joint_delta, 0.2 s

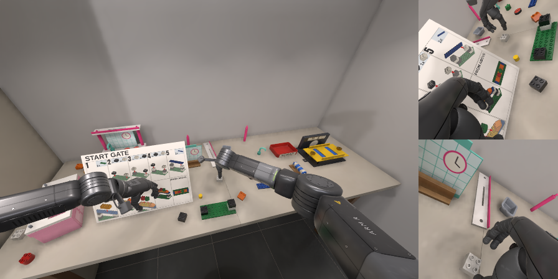R joints 67 11 -86 60 -144 59 -115, 617 -33 869, 0 0 -100, 100 -2 0, 49, tips 15 14 124, 24 79 125, 6 78 125, -10 41 66, -22 39 60. L joints 70 74 -94 120 57 -39 27, 399 261 933, 0 0 -100, -85 53 0, 49, tips 15 -15 124, 24 -78 125, 7 -78 125, -10 -40 66, -21 -39 59. Torso joints 378. Base. Camera 80 5 1484, 80 3 -60, 3 -100 0

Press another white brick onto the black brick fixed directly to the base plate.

R496498498493497494501500t500500500m500500500r500500500l501500500 L500500500499501501499499t500500500i500500500m500500500r500500500l500500500 B500500500
